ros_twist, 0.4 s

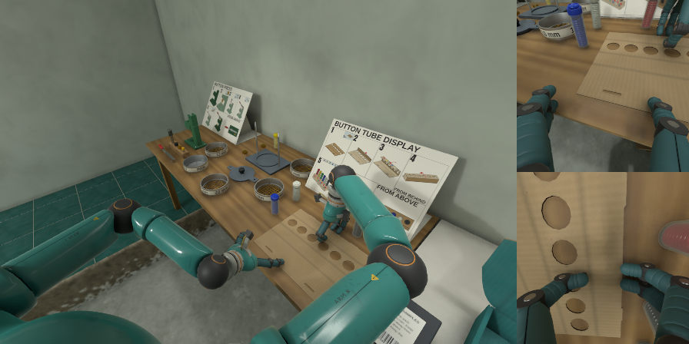R 593 -395 3, -6 5 -100, 76 -64 -8, 40, tips 0 -27 130, 12 30 132, -12 30 132. L 491 -179 22, 76 -28 -59, -41 -90 -10, 126, tips 0 75 145, 12 -74 147, -12 -74 147. Base. Camera 29 -306 646, 80 20 -57, 20 -98 -6

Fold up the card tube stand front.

right_twist: {linear: {x: -0.001, y: 0.000, z: 0.017}, angular: {x: -0.01, y: -0.01, z: 0.00}}
right_gripper: {position: 0.025}
right_thumb: {thumb_x: 0.000, thumb_y: 0.000, thumb_z: 0.000}
right_index: {index_x: 0.000, index_y: -0.008, index_z: -0.003}
right_middle: {middle_x: 0.000, middle_y: -0.008, middle_z: -0.003}
left_twist: {linear: {x: 0.000, y: 0.001, z: 0.001}, angular: {x: 0.00, y: 0.00, z: 0.00}}
left_gripper: {position: 0.126}
left_thumb: {thumb_x: 0.000, thumb_y: 0.000, thumb_z: 0.000}
left_index: {index_x: 0.000, index_y: 0.000, index_z: 0.000}
left_middle: {middle_x: 0.000, middle_y: 0.000, middle_z: 0.000}
cmd_vel: {linear: {x: 0.000, y: 0.000}, angular: {z: 0.000}}
